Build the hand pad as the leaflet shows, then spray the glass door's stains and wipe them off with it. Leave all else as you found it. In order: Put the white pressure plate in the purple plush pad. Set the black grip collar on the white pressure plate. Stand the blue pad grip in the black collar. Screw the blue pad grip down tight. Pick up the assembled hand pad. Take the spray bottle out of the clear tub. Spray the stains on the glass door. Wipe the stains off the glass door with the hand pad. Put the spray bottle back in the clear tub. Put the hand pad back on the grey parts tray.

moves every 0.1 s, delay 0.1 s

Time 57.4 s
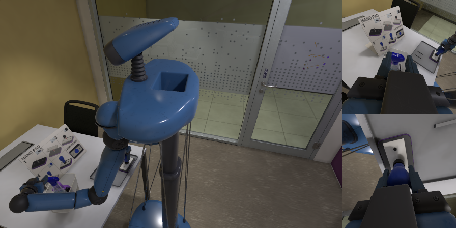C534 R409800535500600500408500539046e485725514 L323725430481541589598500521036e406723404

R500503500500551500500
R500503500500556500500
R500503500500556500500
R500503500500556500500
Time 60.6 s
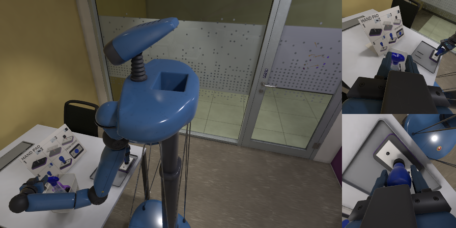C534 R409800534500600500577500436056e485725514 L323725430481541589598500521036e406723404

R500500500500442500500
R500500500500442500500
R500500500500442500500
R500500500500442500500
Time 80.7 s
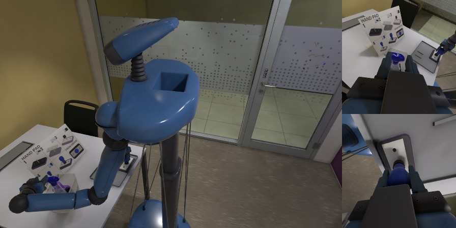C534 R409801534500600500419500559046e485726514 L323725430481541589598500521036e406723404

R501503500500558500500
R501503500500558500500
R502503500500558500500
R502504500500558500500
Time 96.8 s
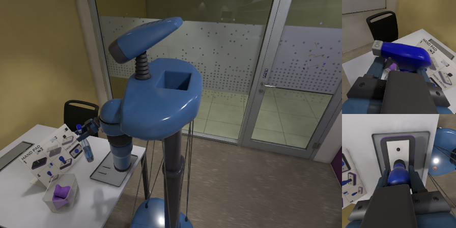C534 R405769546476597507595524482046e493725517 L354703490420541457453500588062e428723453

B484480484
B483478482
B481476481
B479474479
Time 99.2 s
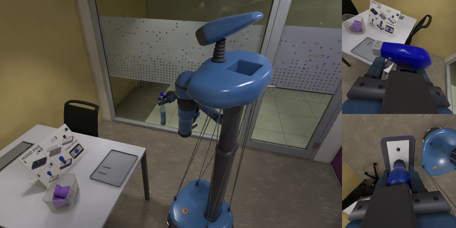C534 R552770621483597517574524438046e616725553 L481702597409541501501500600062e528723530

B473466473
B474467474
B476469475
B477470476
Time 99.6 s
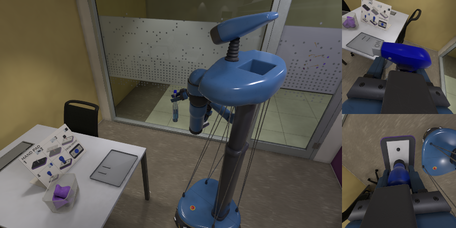C534 R576769626484597519570525433046e632725553 L503702607409540508508500600062e543723535

B478472478
B479474479
B481476480
B483478482
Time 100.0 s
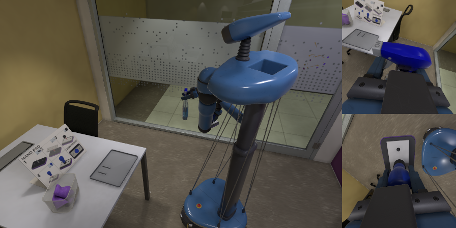C534 R598769628485597520565525428046e650725552 L524702614410541514515500599062e560723541

B485480484
B486482486
B488484488
B490487490
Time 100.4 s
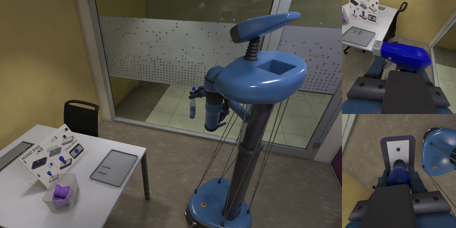C534 R614769629486597520561525425046e663725551 L539702619410541518520500598062e572723544

B492489492
B494492493
B496494495
B497497498
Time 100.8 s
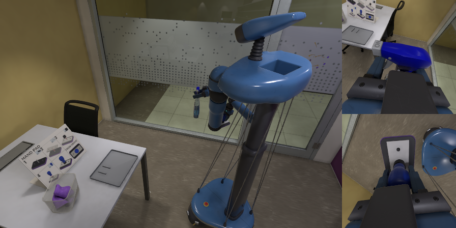C534 R622769629487597521559525423046e670725549 L547702621411540520522500597062e579723545

hold
B500499499
B501498498
B501496497
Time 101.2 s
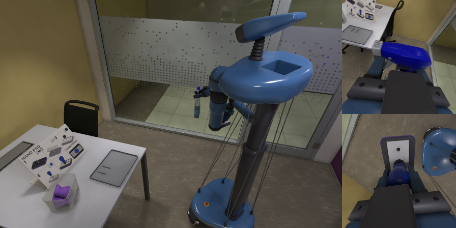C534 R622769629487597521559525423046e671725549 L548702621411541521523500597062e580723545

B501495497
B501494496
B500493495
B500492495
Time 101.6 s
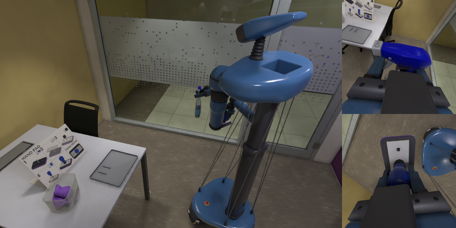C534 R625769631487597521558524423046e672725550 L550702624411541522524500597062e581723547

B501491494
B502490494
R500499500 B501490493
B501490493
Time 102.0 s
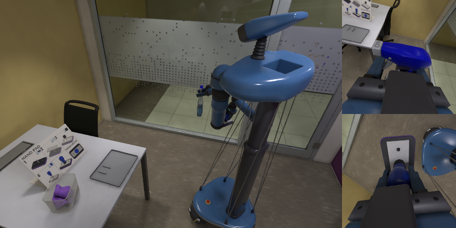C534 R630769634488597521557525422046e676725552 L555702627412541523525500597062e585723551

B501490493
B501490493
B501490493
B501491494
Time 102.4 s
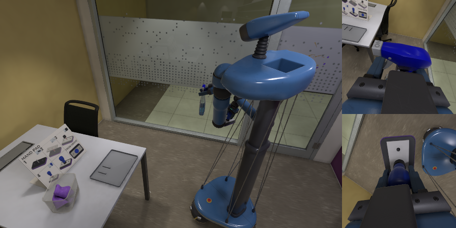C534 R636769637488597521555524420046e679725554 L561702632412541525528500596062e588723554

B501491494
B501492494
B501492495
B501493496
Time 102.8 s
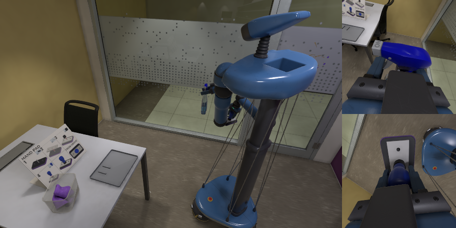C534 R641769639488597522554525419046e683725556 L566702636413541527529500596062e592723558

B501494496
B501496497
B500497498
hold
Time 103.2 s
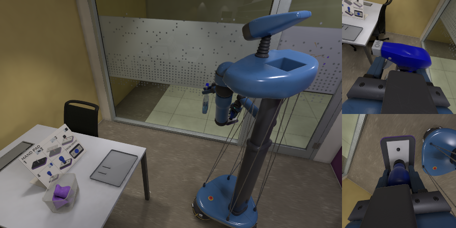C534 R644769641489597522553524419046e685725557 L569702638413541528530500595062e594723560

hold
B501499499
B501498498
B501497498
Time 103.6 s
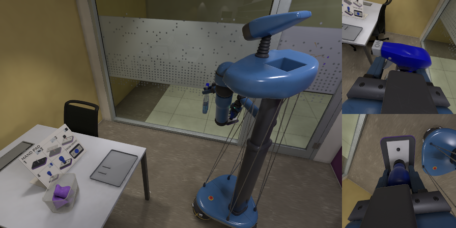C534 R644769641489597522553525419046e686725557 L569702639413541528531500595062e595723561

B500495497
B500494496
B501493495
B501492495
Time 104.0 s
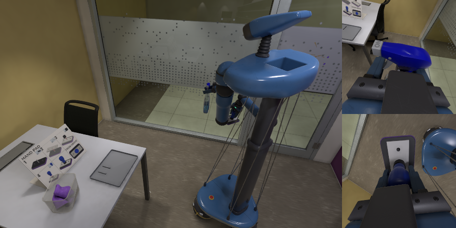C534 R647769642489597522552524418046e687725558 L572702641413541529532500595062e596723562

B501491494
B501491494
B501491494
B501490493
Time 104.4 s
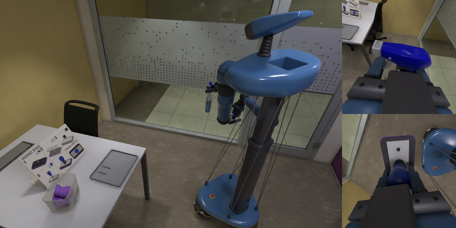C534 R652769645489597522550525417046e690725560 L576702644414541530533500594062e599723565

B501490493
B501490493
B501490493
B502490493
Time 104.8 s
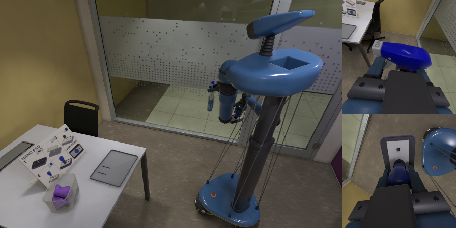C534 R658769647490597522549525416046e694725561 L582702648414541532535500594062e603723569

B502491494
B501491494
B501492494
B501493495
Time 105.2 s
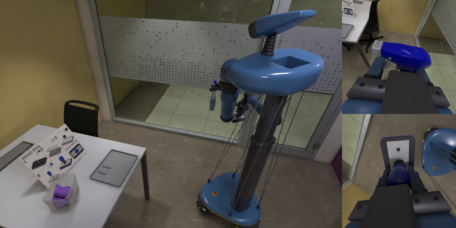C534 R663769650490597523547524415046e698725563 L588703652415541534537500593062e607723572

B501494496
B500494497
B500496497
B500497498
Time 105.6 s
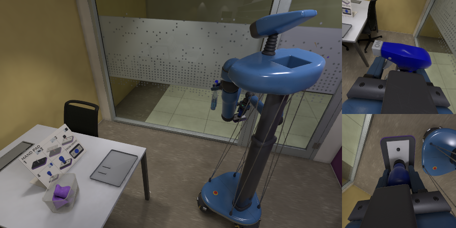C534 R666769651490597523546525415046e701725564 L591702654416541535538500592062e610723574

hold
hold
B500499499
B501498498
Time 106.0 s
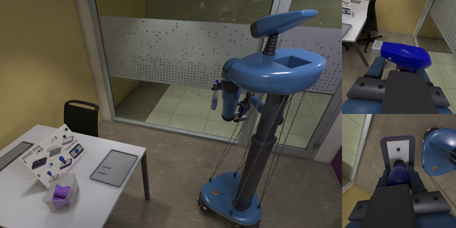C534 R667769651491597523546525414046e701725564 L592702655416541535538500592062e611723575

B501496498
B501495497
B500494496
B501493495
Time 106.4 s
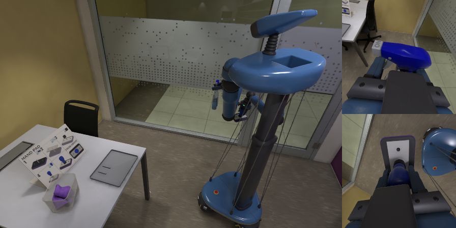C534 R669769652491597523545524414046e703725565 L594702656416541536539500592062e612723576

B501492495
B501491494
B501491494
B501491493
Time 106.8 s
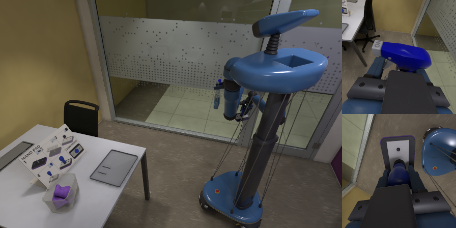C534 R674769654491597523543525413046e706725566 L599702659417541537541500591062e615723579

B501490493
B501489493
B501490493
B501490493
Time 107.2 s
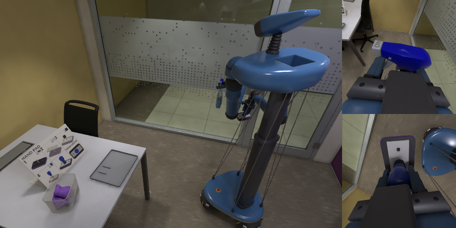C534 R681769656492597523541525412046e711725567 L606702663417541539543500590062e621723583

B501490493
B501491494
B501492494
B501492495
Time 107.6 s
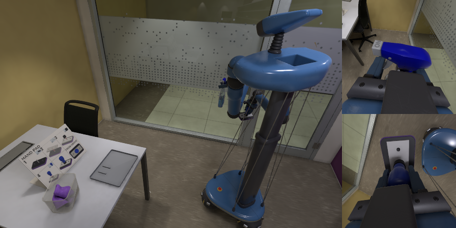C534 R686769657492597523540525412046e714725568 L611702666418541541545500590062e624723585

B501493495
B501494496
B501495497
B501496498
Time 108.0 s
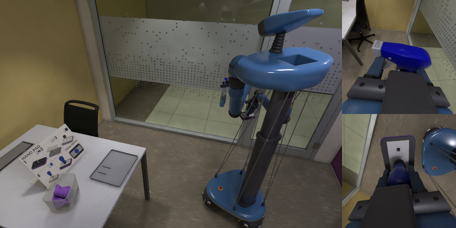C534 R690769659492597523538525411046e717725569 L615702669419541542546500589062e628723588

B500497498
hold
hold
B500499499
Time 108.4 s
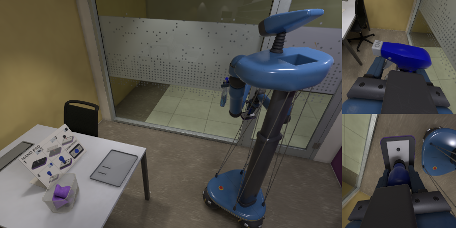C534 R691769659492597523538525411046e718725569 L617702669419541542546500589062e629723588

B501498498
B501496497
B501495497
B501493496
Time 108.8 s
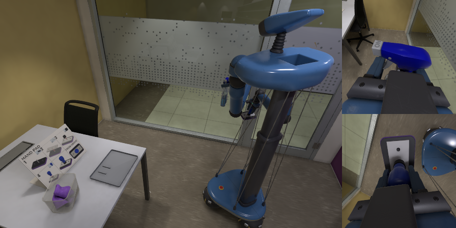C534 R693769660493597524537524411046e719725570 L618702670419541543547500588062e630723589

B501492495
B501492494
B501492494
B501491494
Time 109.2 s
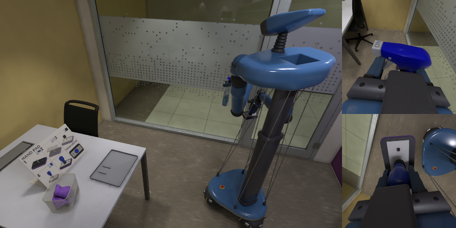C534 R698769661493597524536525410046e722725571 L624702673420541544548500588062e634723592

B501490494
B501490493
B501490493
B501489493
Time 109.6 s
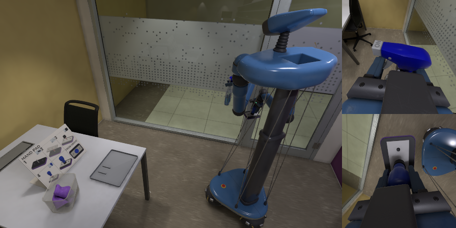C534 R704769662494597524534524409046e726725572 L630702676421541546550500586062e638723594

B501490493
B501491493
B501491494
B501491495
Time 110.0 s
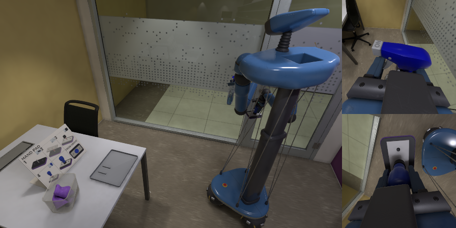C534 R710769664494597524532525409046e730725572 L636702679422541547552500585062e643723597

B501493495
B501494495
B501495496
B500496497
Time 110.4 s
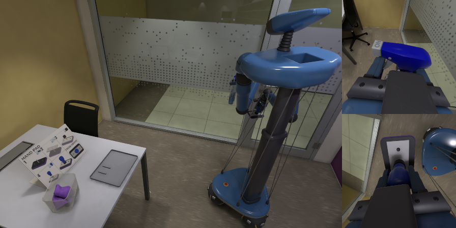C534 R713769665494597524531525408046e733725573 L640702681423541548553500585062e645723598

B500497498
hold
hold
B500499499
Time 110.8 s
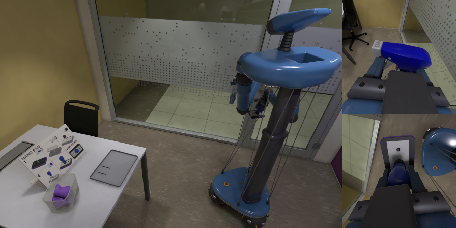C534 R715769665494597524531525408046e734725573 L641702681423541549553500585062e647723599

B501497498
B501496498
B501495497
B500494496
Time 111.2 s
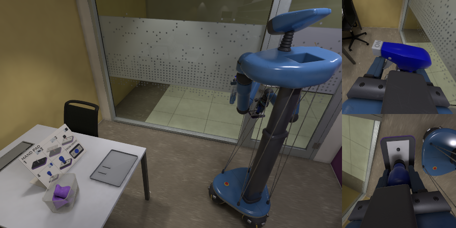C534 R716769665495597524530525408046e735725573 L643702682423541549554500584062e648723600

B500493495
B501492495
B501491494
B501491494
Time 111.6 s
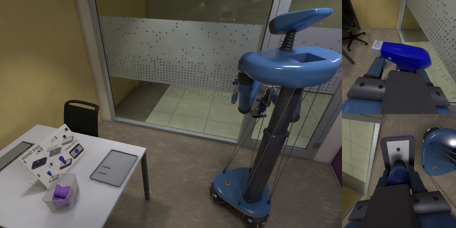C534 R721769666495597524529525407046e738725574 L648702684424541550555500583062e651723602

B501491494
B502490493
B502489493
B501490493
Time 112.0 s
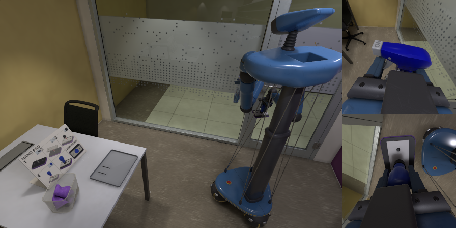C534 R727769667496597524527525407046e743725575 L655702687425541552557500582062e657723605

B501490493
B501490493
B501491494
B501492494
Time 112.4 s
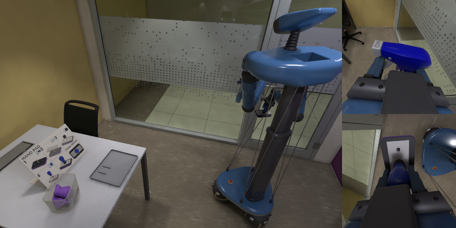C534 R733769668496597524525525406046e746725575 L661702689426541554559500581062e660723606

B501492495
B501493496
B501495496
B500496496
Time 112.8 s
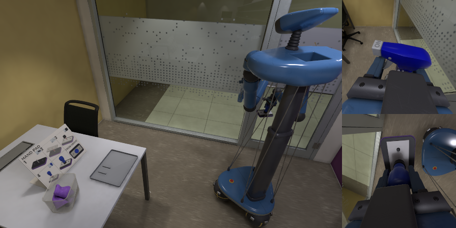C534 R738769669496597524523524406046e750725576 L666702691427541555560500580062e665723609

B500496498
B500498499
hold
B500499499
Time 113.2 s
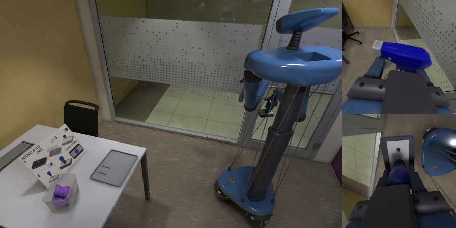C534 R739769668496597524523525406046e751725576 L668702691427541555560500580062e666723609

hold
B501497498
B501495497
B501494496
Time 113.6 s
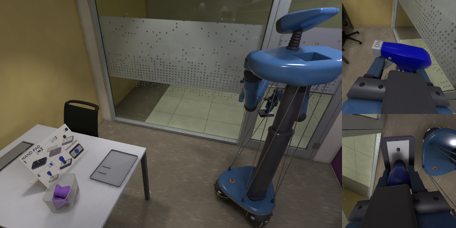C534 R740769669497597524522525406046e751725576 L668702691427541555561500579062e666723609

B500493496
B501492495
B501492494
B501491493
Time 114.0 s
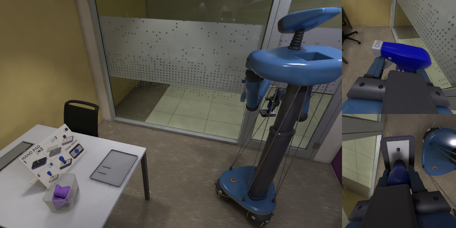C534 R745769669497597524521525405046e755725576 L674702693428541557562500578062e671723611

B501491493
B501490494
B501490494
B501489493
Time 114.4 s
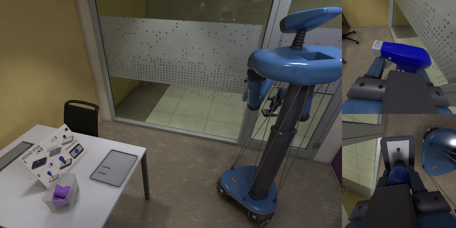C534 R751769670498597524519524405046e759725576 L681702695429541558564500577062e676723613

B501490493
B501490493
B502491494
B502491494
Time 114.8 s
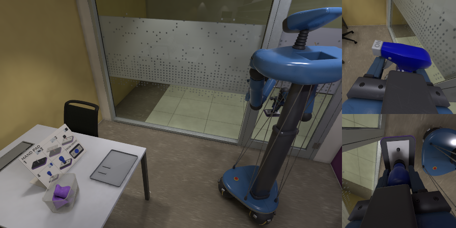C534 R757769670498597525517525405046e762725577 L687702697431541559565500576062e680723615

B501492494
B500493495
B500494496
B501495497
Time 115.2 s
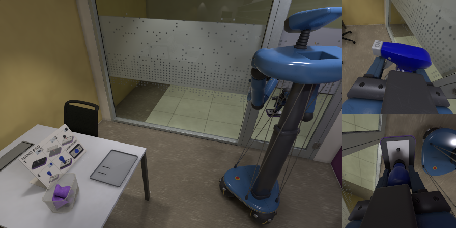C534 R762769670498597524515524404046e766725577 L692703698432541561566500575062e684723616

B501496497
hold
B500499499
hold
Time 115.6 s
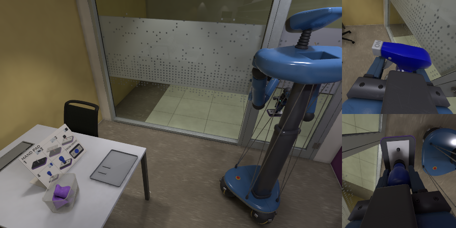C534 R764769670498597525515525404046e767725577 L694702699432541561567500574062e686723617

B500498499
B500497498
B500496497
B501495497
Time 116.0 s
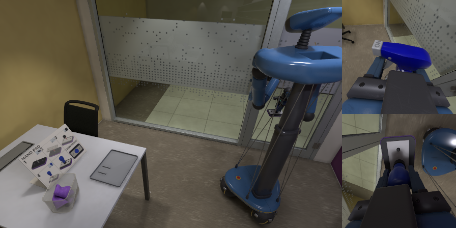C534 R765769670499597525514525404046e768725577 L696702699432541561567500574062e687723617

B501494496
B501493495
B501492495
B501491494
